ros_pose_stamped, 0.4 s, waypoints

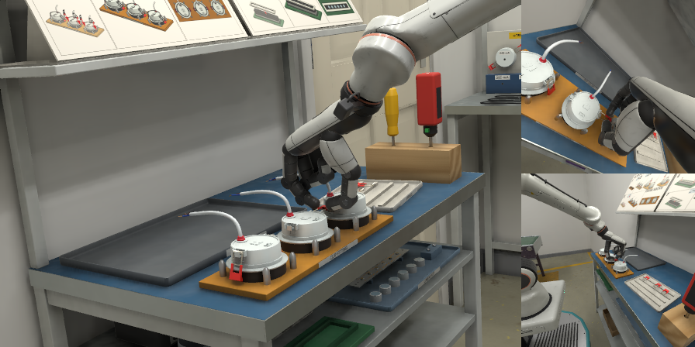R 535 129 52, 4 -12 -99, 99 14 2, 4, tips 24 47 155, 25 82 158, 9 64 89, -15 61 80, -31 59 73. Base. Camera -223 966 372, 72 -66 -22, -69 -72 -9
pose: {position: {x: 0.5346, y: 0.1294, z: 0.0522}, orientation: {x: 0.655, y: 0.753, z: -0.034, w: 0.056}}
gripper: {position: 0.0042}
thumb: {thumb_x: 0.0244, thumb_y: 0.0473, thumb_z: 0.1550}
index: {index_x: 0.0255, index_y: 0.0815, index_z: 0.1575}
middle: {middle_x: 0.0093, middle_y: 0.0640, middle_z: 0.0894}
ring: {ring_x: -0.0147, ring_y: 0.0613, ring_z: 0.0798}
little: {little_x: -0.0313, little_y: 0.0592, little_z: 0.0726}
base: {forward: 0.0000, left: 0.0000, turn_left: 0.000}

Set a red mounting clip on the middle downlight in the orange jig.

pose: {position: {x: 0.5346, y: 0.1293, z: 0.0523}, orientation: {x: 0.655, y: 0.753, z: -0.034, w: 0.056}}
gripper: {position: 0.0121}
thumb: {thumb_x: 0.0244, thumb_y: 0.0416, thumb_z: 0.1550}
index: {index_x: 0.0245, index_y: 0.0901, index_z: 0.1575}
middle: {middle_x: 0.0093, middle_y: 0.0630, middle_z: 0.0944}
ring: {ring_x: -0.0147, ring_y: 0.0603, ring_z: 0.0818}
little: {little_x: -0.0313, little_y: 0.0582, little_z: 0.0746}
base: {forward: -0.0001, left: 0.0001, turn_left: 0.000}
